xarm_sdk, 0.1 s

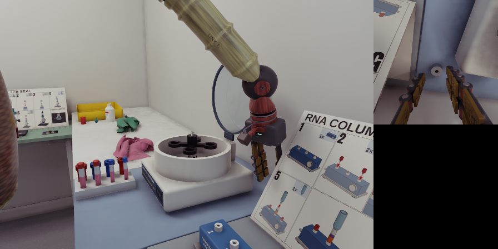R 750 -397 890, 30 0 -95, 1 100 1, 44. Base. Camera 150 -755 1204, 61 75 -24, 77 -63 -1
arm.set_servo_cartesian([750.1, -397.1, 890.2, 179.6, 17.4, 179.5])
arm.set_gripper_position(283)
base.move(0.0, 0.0, 0.0)

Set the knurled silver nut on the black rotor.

arm.set_servo_cartesian([760.0, -395.2, 875.4, 179.9, 18.0, 179.5])
base.move(0.0, -0.1, 0.0)
